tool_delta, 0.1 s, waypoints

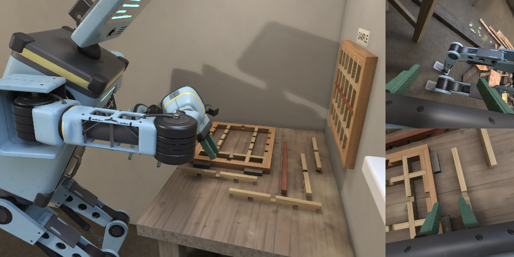R 61 446 867, 48 86 -15, -31 0 -95, 34. L -208 570 1051, -20 71 -67, -91 -39 -14, 110. Camera 1300, -1 38 92, 100 2 0

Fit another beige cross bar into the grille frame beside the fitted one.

R494536502499499499500 L500500500501501500500
